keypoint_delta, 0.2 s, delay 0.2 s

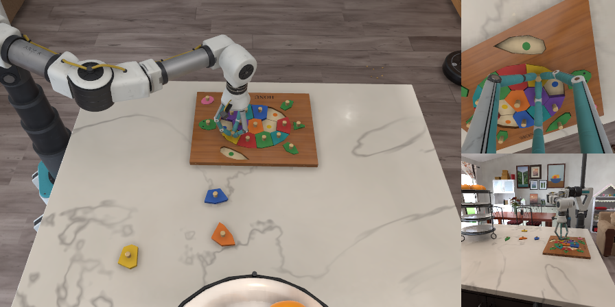R 3 980 817, -5 100 2, -58 -4 82, 7, tips 0 -10 197, 9 5 198, -8 5 198. Base. Camera 1013, 0 80 60, 100 0 0

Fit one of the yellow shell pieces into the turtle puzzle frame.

R500499500502500497497500505t500498500i502501500m498501500 B500500500
